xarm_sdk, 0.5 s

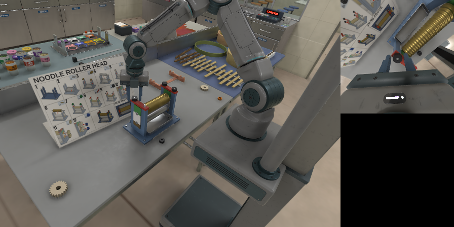R 492 210 190, 0 0 -100, -70 -71 1, 36. Base. Camera -50 713 717, 44 -64 -63, -76 -64 12
arm.set_servo_cartesian([491.6, 209.8, 190.2, 179.7, 0.0, -44.4])
arm.set_gripper_position(280)
base.move(0.0, 0.0, 0.0)

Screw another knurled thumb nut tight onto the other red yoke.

arm.set_servo_cartesian([491.4, 209.8, 190.2, 179.6, 0.0, -18.0])
base.move(-0.1, 0.0, 0.0)
